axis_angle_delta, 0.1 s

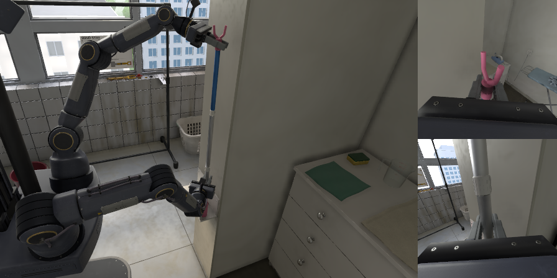R 640 161 840, 48 87 -8, 88 -48 0, 19. L 644 135 1469, 80 -53 -28, -55 -83 0, 21. Base. Camera 344 -795 1715, 24 80 -55, 97 -24 7

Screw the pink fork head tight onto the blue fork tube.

right position: -0.3 0.1 0.1; rotation: -0.02 0.00 1.00 13.2; gripper: 1.1
left position: -0.2 -0.2 -0.1; rotation: 0.00 0.00 -1.00 11.5; gripper: 1.3
base: 0.0 0.0 0.0
